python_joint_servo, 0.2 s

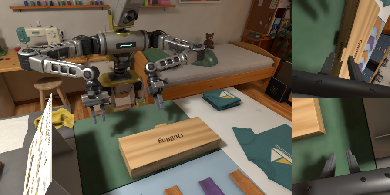R joints 94 62 -99 119 -109 73 -120, 451 -242 121, 34 1 -94, 1 -100 0, 27. L joints 88 28 -103 122 -142 85 11, 458 63 117, 68 0 -73, 73 0 68, 34. Torso joints 387. Base. Camera 1121 -311 648, -77 34 -53, 39 92 3
right.servo_j([1.633, 1.075, -1.729, 2.081, -1.900, 1.279, -2.087])
right.gripper.move(0.027)
left.servo_j([1.538, 0.493, -1.802, 2.132, -2.482, 1.487, 0.197])
left.gripper.move(0.034)
torso.move(0.387)
base.move(0.000, 0.000, 0.000)

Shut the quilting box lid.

left.servo_j([1.583, 0.591, -1.763, 2.280, -2.387, 1.541, 0.191])
